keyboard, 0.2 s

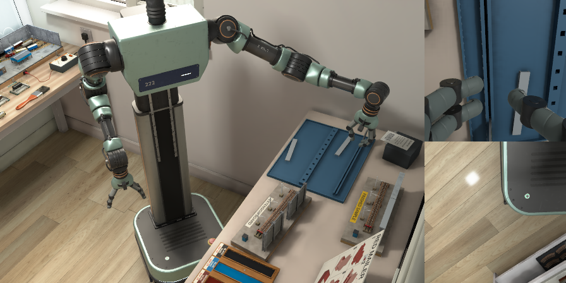R -422 1469 1400, 0 100 0, 92 0 40, 126, tips 0 -75 146, 12 74 147, -12 74 147. L 525 1219 1450, -12 99 9, -81 -15 57, 22, tips 0 20 146, 12 -19 146, -12 -19 146. Base. Camera 2139, -3 64 77, 100 4 0

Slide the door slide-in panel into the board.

R> d2 r1 w1 L> d2 f2 w1 x1 B -15 50 2.3
